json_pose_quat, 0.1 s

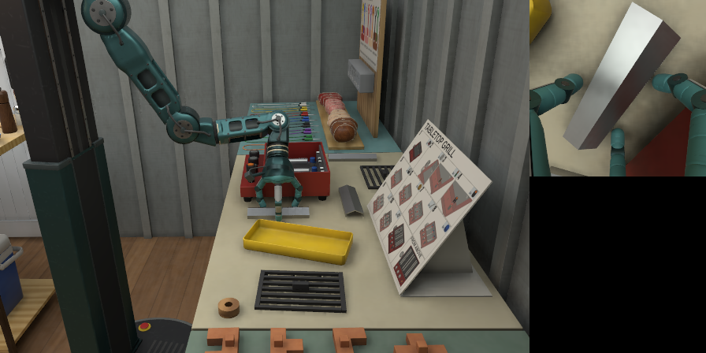R 489 70 15, 0 0 -100, -17 99 0, 88, tips 0 -53 152, 45 26 152, -45 26 152. Base. Camera 718 -1116 627, -20 90 -39, 98 21 -3
{"arm": {"position": [0.489, 0.070, 0.015], "rotation": [0.001, 0.086, -0.996, -0.001], "gripper": 0.088, "thumb": [0.000, -0.053, 0.152], "index": [0.045, 0.026, 0.152], "middle": [-0.045, 0.026, 0.152]}, "base": [0.000, 0.000, 0.000]}

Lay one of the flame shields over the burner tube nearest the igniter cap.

{"arm": {"position": [0.489, 0.070, 0.013], "rotation": [0.001, 0.086, -0.996, 0.001], "gripper": 0.080, "thumb": [0.000, -0.048, 0.152], "index": [0.041, 0.023, 0.152], "middle": [-0.041, 0.023, 0.152]}}
